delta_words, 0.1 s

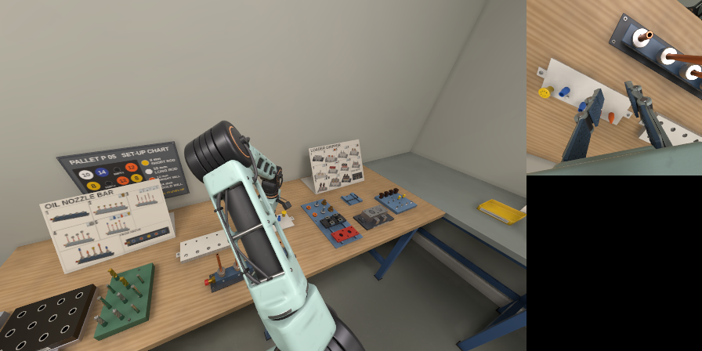R 28 632 543, 0 100 0, -40 0 -92, 44. Base. Camera 740, 0 55 83, 100 0 0

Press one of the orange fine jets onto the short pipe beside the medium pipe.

R left 22 down 3 away 22 ccw 27 B500500500
